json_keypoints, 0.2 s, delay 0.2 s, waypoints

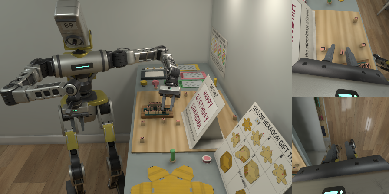R 445 -79 106, 0 0 -100, -15 -99 0, 28. L 385 387 94, 57 -42 -70, -59 -80 0, 34. Base. Camera 1612 -113 790, -86 27 -43, 31 95 -3
{"right": {"points": [444.3, -79.0, 225.9, 448.3, -54.8, 106.0, 441.1, -102.6, 105.9]}, "left": {"points": [315.6, 437.5, 177.9, 368.4, 365.1, 93.6, 400.7, 408.7, 93.8]}, "base": [0.0, 0.0, 0.000]}

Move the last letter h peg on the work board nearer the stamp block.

{"right": {"points": [444.4, -78.4, 225.8, 448.4, -54.8, 105.7, 441.3, -102.6, 105.8]}, "left": {"points": [333.4, 498.5, 258.6, 393.5, 429.5, 176.4, 422.2, 475.6, 176.6]}, "base": [-0.1, 0.0, 0.000]}
